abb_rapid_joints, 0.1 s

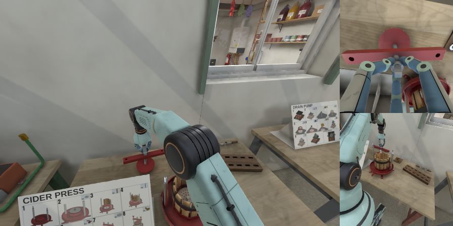R joints -24 40 58 -5 72 136, 566 250 157, 1 0 -100, -36 -93 0, 7, tips 0 -11 146, 11 7 147, -9 6 146. Torso joints 199. Base. Camera 67 194 692, 85 -16 -50, -18 -98 0
MoveAbsJ [-23.8,40.0,58.0,-4.6,72.0,135.7], vmax, fine, tool0;
g_MoveTo 7.4;
Set_thumb [0.0,-11.1,146.1];
Set_index [10.8,7.3,147.3];
Set_middle [-9.5,5.5,146.1];
Set_torso [199.0];
Set_base [0.0,0.0,0.0];

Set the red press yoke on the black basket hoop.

MoveAbsJ [-23.8,39.3,58.3,-4.5,72.2,135.7], vmax, fine, tool0;
g_MoveTo 21.4;
Set_thumb [0.0,11.5,131.4];
Set_index [-20.2,-12.7,121.3];
Set_middle [18.1,-10.1,122.5];
Set_base [-0.1,0.2,0.0];
